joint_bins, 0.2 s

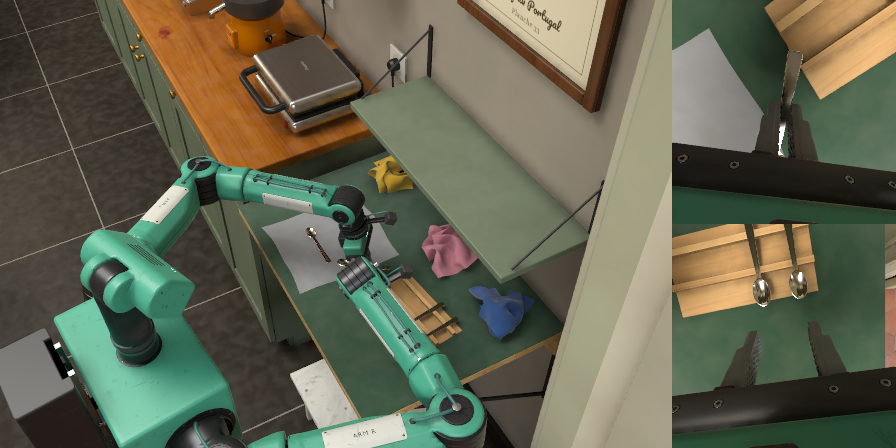R joints 92 26 -91 110 70 -89 88, 576 -44 112, 37 -3 -93, -6 -100 1, 47. L joints 81 38 -82 94 81 -80 10, 655 158 57, 15 -15 -98, -71 -70 0, 9. Torso joints 540. Base. Camera -40 -861 1504, 36 59 -72, 83 -56 -5

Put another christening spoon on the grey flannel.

125 124 129 113 132 131 118 109 126 142 131 132 136 127 92 9 128 128 128 128
